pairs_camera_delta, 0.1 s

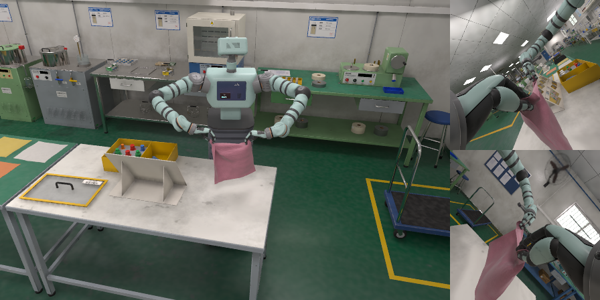R -75 -48 1920, 47 79 40, 88 -36 -32, 0, tips 11 38 103, 21 45 105, 3 48 105. L 124 -43 1916, -60 66 46, 80 41 44, 0, tips 11 -36 105, 18 -42 105, 4 -42 106. Base. Camera 1232, 1 -87 -50

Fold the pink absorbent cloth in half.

R: position x=+0 y=+4 z=+0 rotation rx=+0.1 ry=-1.7 rz=-1.0 thumb thumb_x=+5 thumb_y=+23 thumb_z=-13 index index_x=-5 index_y=-15 index_z=-8 middle middle_x=+2 middle_y=-9 middle_z=-5 | L: position x=+0 y=+5 z=+0 rotation rx=-4.4 ry=+4.7 rz=-1.2 thumb thumb_x=+4 thumb_y=-26 thumb_z=-12 index index_x=-3 index_y=+18 index_z=-9 middle middle_x=+1 middle_y=+10 middle_z=-6 | base forward=+0 left=+0 turn_left=+0.0
